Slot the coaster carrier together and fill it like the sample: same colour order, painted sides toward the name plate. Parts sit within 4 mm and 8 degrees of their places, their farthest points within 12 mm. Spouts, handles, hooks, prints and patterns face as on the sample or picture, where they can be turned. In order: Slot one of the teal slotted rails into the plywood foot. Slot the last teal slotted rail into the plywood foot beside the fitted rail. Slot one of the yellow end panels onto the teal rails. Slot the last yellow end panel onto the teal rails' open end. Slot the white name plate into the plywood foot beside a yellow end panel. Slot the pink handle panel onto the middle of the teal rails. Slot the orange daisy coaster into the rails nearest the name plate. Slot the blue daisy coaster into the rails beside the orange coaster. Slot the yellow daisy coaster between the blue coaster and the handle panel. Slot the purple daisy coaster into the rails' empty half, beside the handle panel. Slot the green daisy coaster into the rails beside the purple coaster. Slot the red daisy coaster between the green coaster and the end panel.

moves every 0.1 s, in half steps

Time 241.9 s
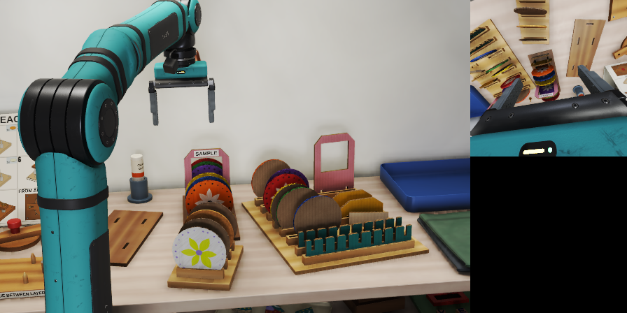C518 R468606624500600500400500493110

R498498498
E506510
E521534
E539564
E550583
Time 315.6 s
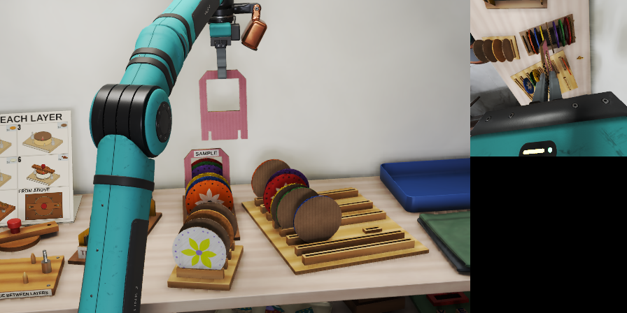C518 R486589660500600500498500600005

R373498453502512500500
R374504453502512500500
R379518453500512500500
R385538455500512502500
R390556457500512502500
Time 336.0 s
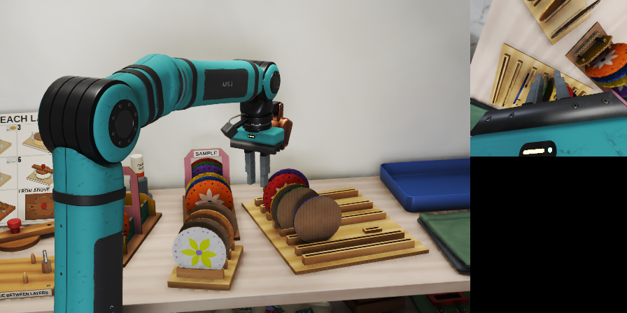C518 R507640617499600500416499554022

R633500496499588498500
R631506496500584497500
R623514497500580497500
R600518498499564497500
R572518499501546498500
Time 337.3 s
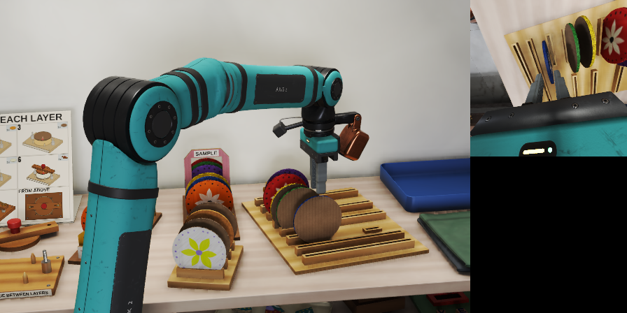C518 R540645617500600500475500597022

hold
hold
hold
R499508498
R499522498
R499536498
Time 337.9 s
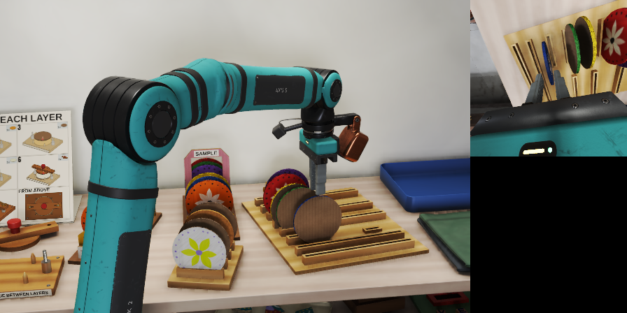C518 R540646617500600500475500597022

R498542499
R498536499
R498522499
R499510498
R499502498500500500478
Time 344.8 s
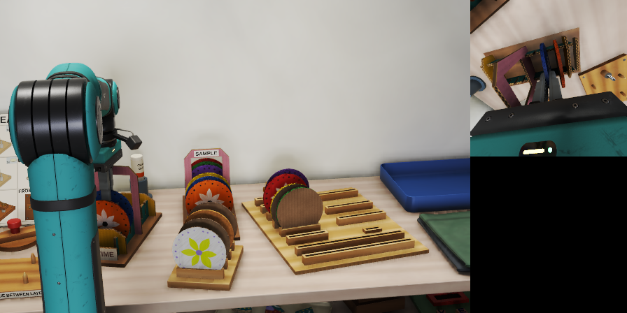C518 R422650624500600499480500402005

R500520498
hold
R500502498500500500510
R500498498500500500509
hold
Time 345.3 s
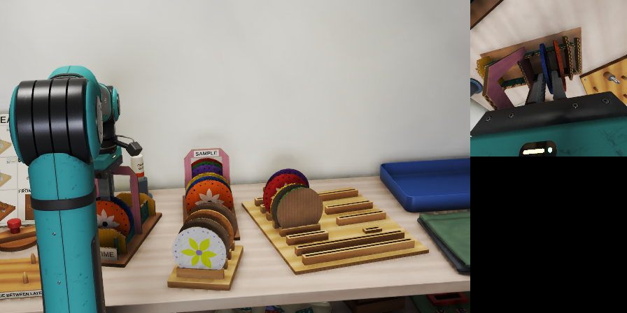C518 R422653624500600499480499402014

hold
R500494498
R500480498
R500460498
R502436500
R506424499
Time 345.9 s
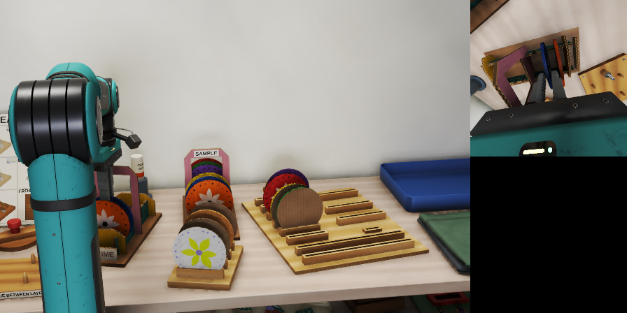C518 R422647624500600499480499402014

R527428501500496500500
R549438502500492500500
R579446507500488500500
R599450509500486500500
R615464510500484500500
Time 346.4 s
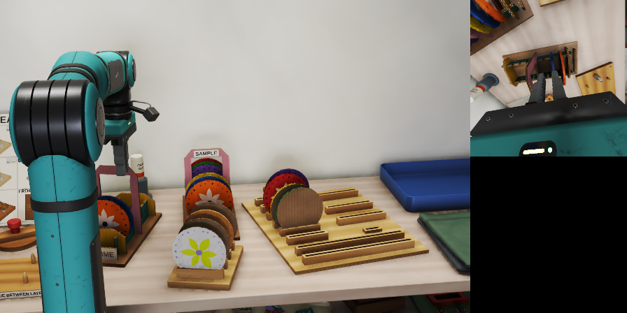C518 R434633626500600499487499401014

R622484510500482500500
R626502510500480500500
R627512510502480498500
R629516510502482498500
R628518510500482498500
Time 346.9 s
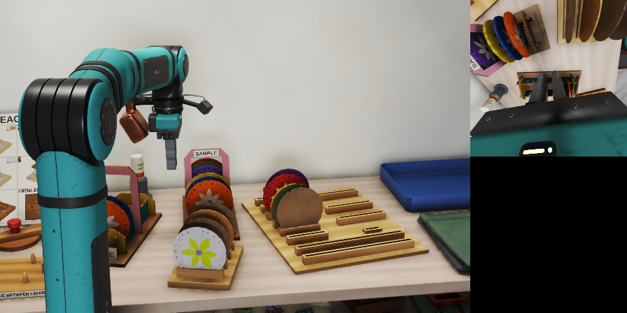C518 R462633629499600500501500400014

R628518512500482498500
R628518513500480498500
R630518511500480498500
R630516511500480498500
R628516511500480498500
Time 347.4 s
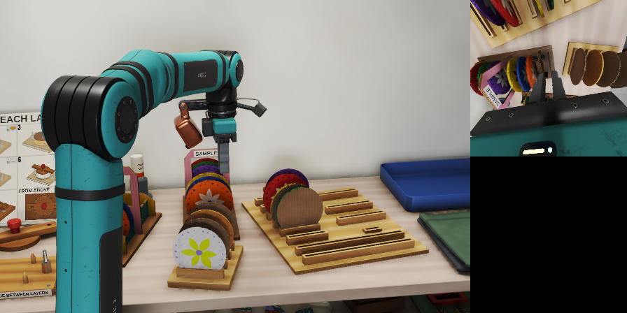C518 R491637632499600500517500401014

R626518511500482498500
R622522510500482498500
R617526510500482498500
R593526508501486498500
R565522504501490498500
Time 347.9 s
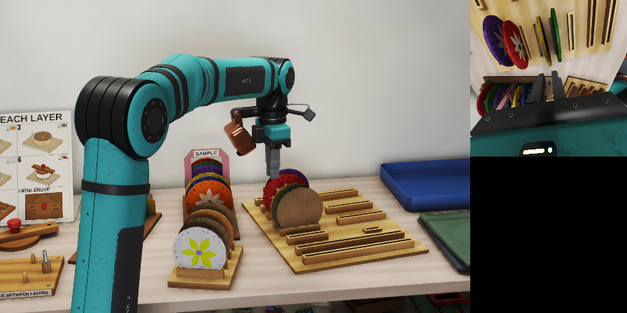C518 R518643634499600500530500405014

R533512502
hold
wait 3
R499498497
R497498497
hold
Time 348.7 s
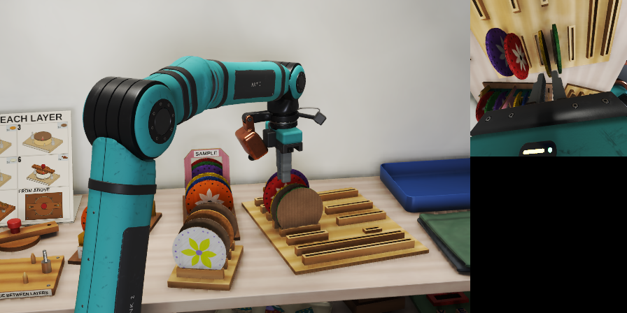C518 R523645635500600500532500405014

hold
hold
R498508499
R498520499
R498536499
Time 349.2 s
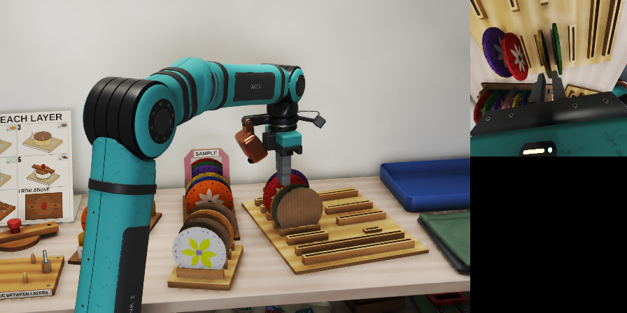C518 R522647635500600500532500405014

R498540499
R497534497
R497522497
R499508497
R498502499500500500486
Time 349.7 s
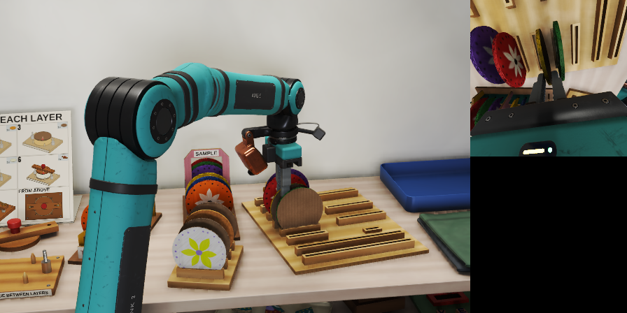C518 R522654635500600500532500405013

hold
hold
hold
R499494497
R497476497
R497452497502502501500
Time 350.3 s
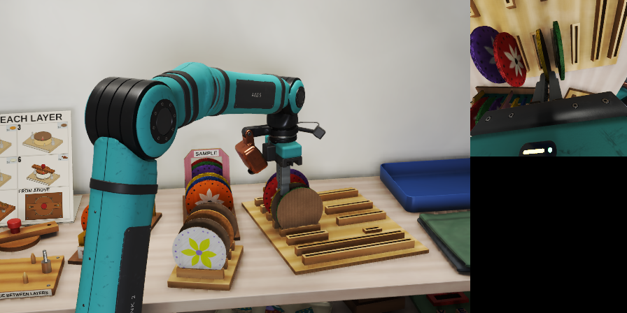C518 R522652635500600500532500405005

R492416497502508501500
R488388498500514500500
R482370498500518500500
R478368498500522500500
R466382495500536500500
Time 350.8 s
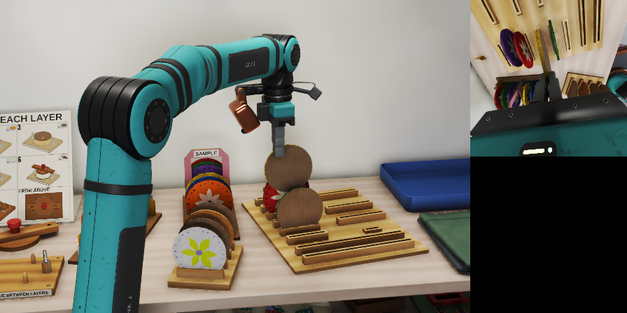C518 R519627635500600501520501402005

R452402495500552500500
R434432495500572500500
R420458494500588500500
R412476494500598500500
R409482493500602500500
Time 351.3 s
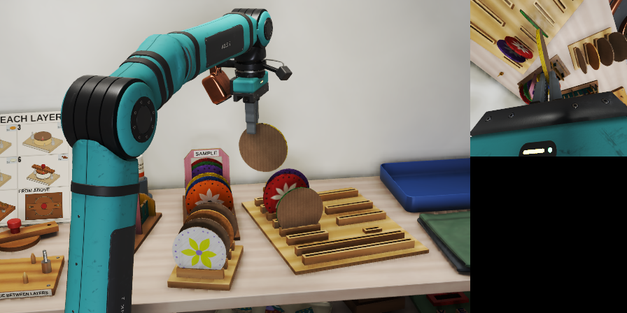C518 R503615634500600500459500409005

R408482493502602499500
R409484493503602501500
R408484493501602502500
R409482492501602501500
R408482494500602500500
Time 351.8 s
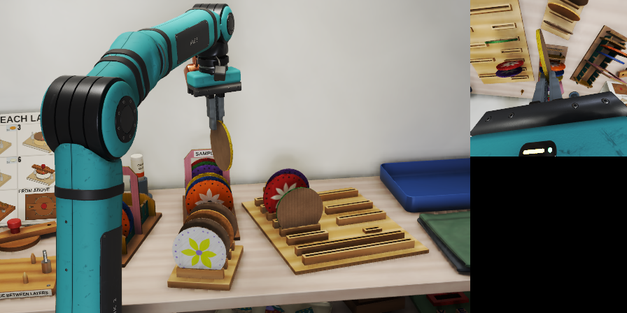C518 R483612633501600500406501466005

R407482493500602500500
R407482491500602500500
R408482492500602500500
R409482493502602500500
R408482493502602502500
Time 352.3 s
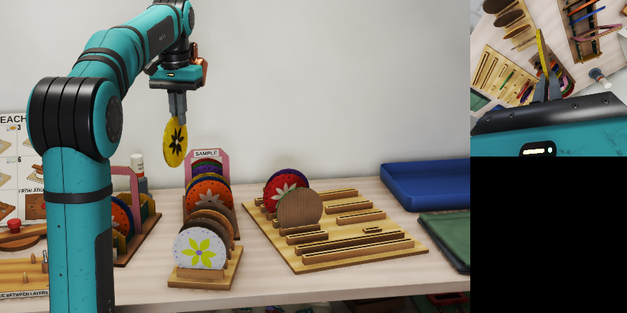C518 R462608632501600500410501544005

R409482493501602502500
R408482494501602502500
R410484495500602500500
R409486492500602500500
R411494492499602502500
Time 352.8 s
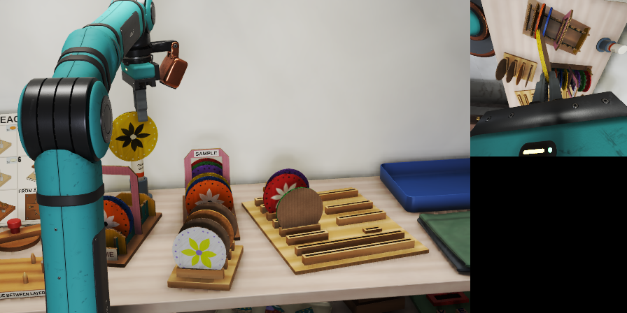C518 R442605630501600500469501595005

R414504494501598503500
R429512495501582502500
R446514496500560500500
R472510495500534500500
hold
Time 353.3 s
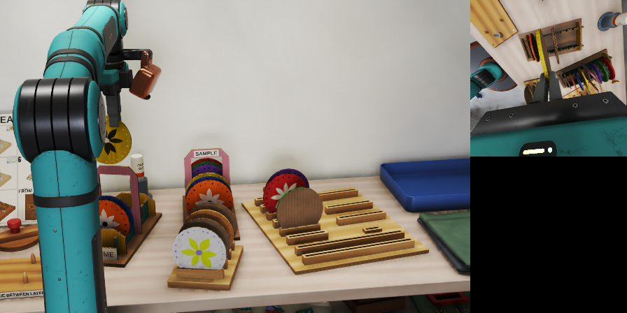C518 R429608630500600500519500598005

hold
hold
R500498498
R500500498
R500514498
R500536498
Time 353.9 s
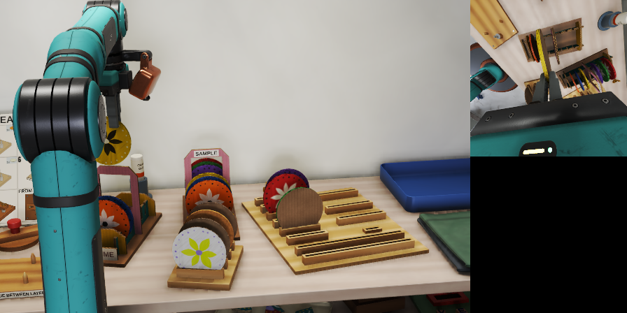C518 R429609630500600500519500598005

R500568498
R499596496
R502612498
R502618498
R502610498
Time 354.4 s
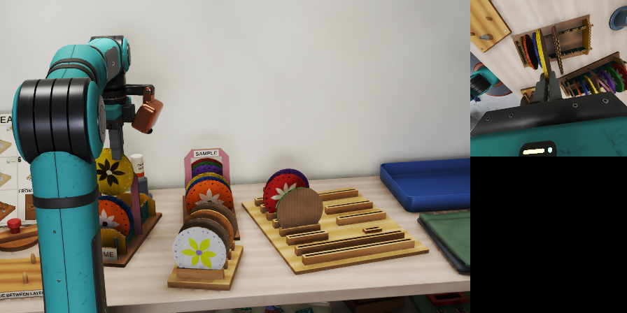C518 R429630630500600500519500598005

R500596498
R500574498
R500554498
R500534498
R499520496
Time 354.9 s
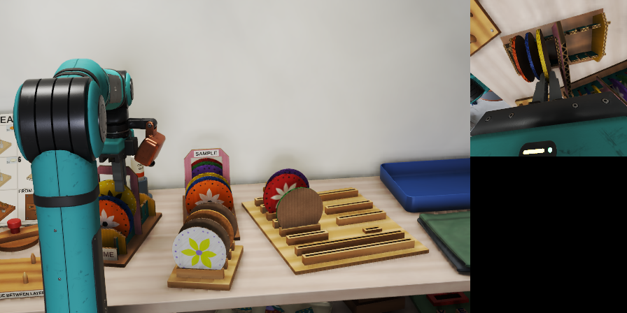C518 R429647630500600500519500598005

R500510498
hold
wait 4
R502496498
hold
hold
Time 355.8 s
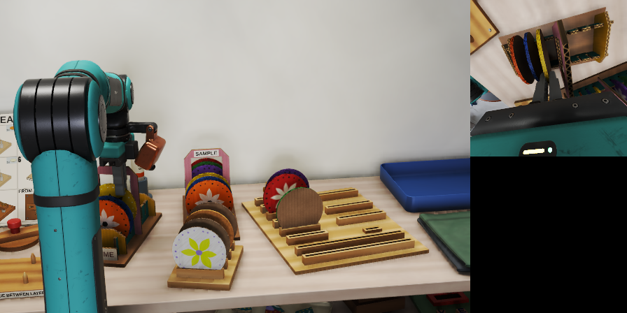C518 R429648630500600500519500598005

hold
R500512500
R498526500
R498530498
R500520498
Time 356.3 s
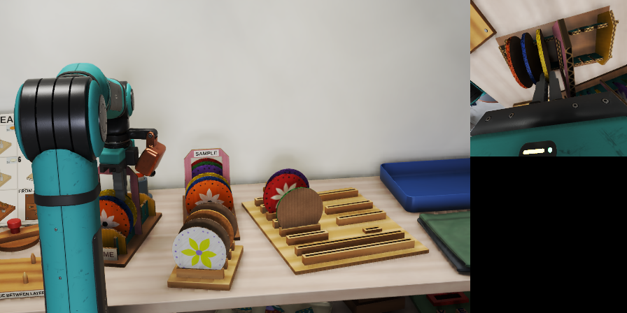C518 R429652630500600500519500598005

R500508498
R500502498500500500510
R500498498500500500509
hold
hold
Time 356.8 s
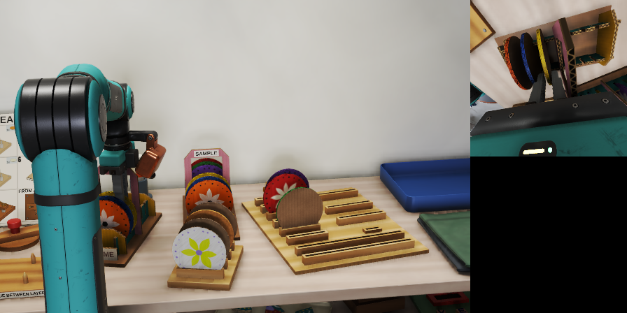C518 R429653630500600500519500598014

R500494498
R500478498
R500454498
R500418498
R502392498
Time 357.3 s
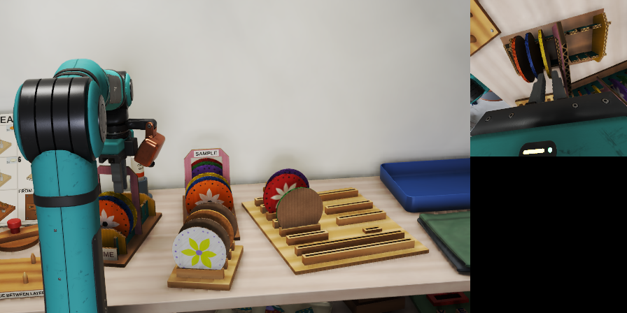C518 R429644630500600500519500598014

R504384499
R513398504500498500500
R541432512500496500500
R572464523500492500508
R602488532500488500500
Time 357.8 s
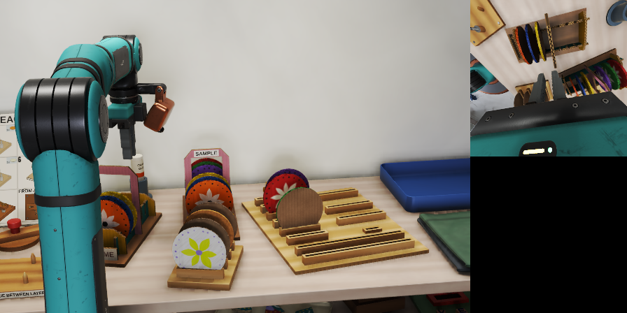C518 R437627633500600500516500599022

R618496536500486500500
R627500539500486500500
R630500540500486500500
R629500541500486500500
R628500539500484498500
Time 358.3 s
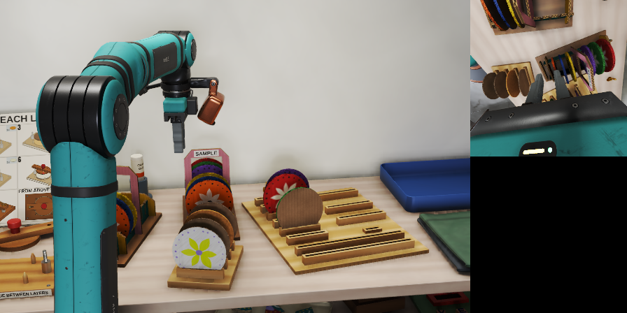C518 R466627642499600500505501600022

R629500540500484498500
R628500539500484498500
R628500541500486498500
R625504540502486498500
R625514539502486498500
